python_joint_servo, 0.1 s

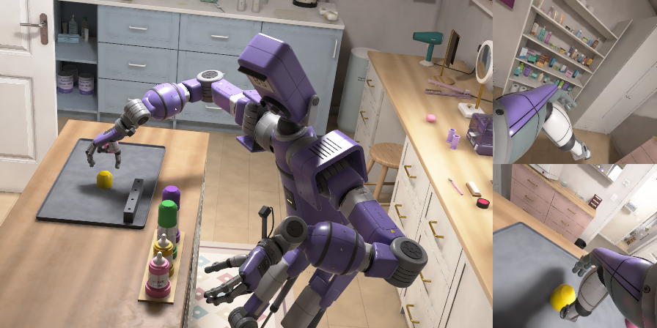R joints 117 94 -103 106 57 -56 57, 449 -518 91, 0 1 -100, 84 -55 -1, 69, tips 15 5 125, 24 89 126, 7 89 126, -10 40 66. L joints 3 73 28 131 26 -57 132, 517 381 257, 82 -40 -42, -43 -90 1, 80, tips 15 0 125, 23 -94 126, 7 -94 125, -10 -40 66. Torso joints 440. Base. Camera 1104 1381 1155, -48 -75 -46, -86 49 10
right.servo_j([2.045, 1.637, -1.792, 1.843, 0.986, -0.979, 1.000])
right.gripper.move(0.069)
right.move_thumb(0.015, 0.005, 0.125)
right.move_index(0.024, 0.089, 0.126)
right.move_middle(0.007, 0.089, 0.126)
right.move_ring(-0.010, 0.040, 0.066)
left.servo_j([0.048, 1.273, 0.486, 2.291, 0.458, -0.996, 2.308])
left.gripper.move(0.080)
left.move_thumb(0.015, 0.000, 0.125)
left.move_index(0.023, -0.094, 0.126)
left.move_middle(0.007, -0.094, 0.125)
left.move_ring(-0.010, -0.040, 0.066)
torso.move(0.440)
base.move(0.000, 0.000, 0.000)

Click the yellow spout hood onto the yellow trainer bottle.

right.servo_j([2.038, 1.641, -1.793, 1.834, 0.975, -0.969, 1.005])
right.move_thumb(0.015, 0.004, 0.125)
left.move_thumb(0.015, 0.001, 0.124)
left.move_index(0.023, -0.094, 0.125)
left.move_middle(0.007, -0.095, 0.125)
